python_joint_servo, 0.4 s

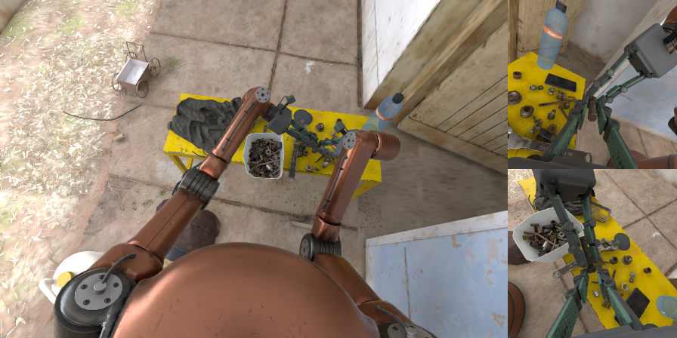R joints 42 -6 16 111 13 -111 112, 687 -186 613, 37 37 -85, 91 -35 24, 20. L joints 63 4 -10 60 77 -87 127, 702 -144 618, -23 -87 -43, -95 9 31, 21. Torso joints 158. Camera 249 8 1421, 36 5 -93, 15 -99 0
right.servo_j([0.734, -0.104, 0.275, 1.933, 0.221, -1.934, 1.961])
right.gripper.move(0.020)
left.servo_j([1.099, 0.076, -0.169, 1.056, 1.352, -1.517, 2.211])
left.gripper.move(0.021)
torso.move(0.158)

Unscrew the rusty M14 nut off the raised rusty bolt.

right.servo_j([0.736, -0.105, 0.276, 1.933, 0.219, -1.934, 1.964])
right.gripper.move(0.000)
left.servo_j([1.095, 0.061, -0.144, 1.060, 1.321, -1.529, 2.624])
left.gripper.move(0.017)
